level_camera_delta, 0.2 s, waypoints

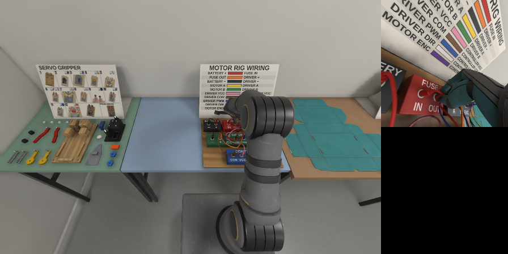R 246 635 537, 15 98 -9, 50 0 87, 0, tips 11 32 104, 17 35 102, 1 47 107. Base. Head 0 52. Camera 701, 0 79 62, 100 0 0

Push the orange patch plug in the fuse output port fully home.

R500502500500500500500t505526487i499489494m503486493 B500500500
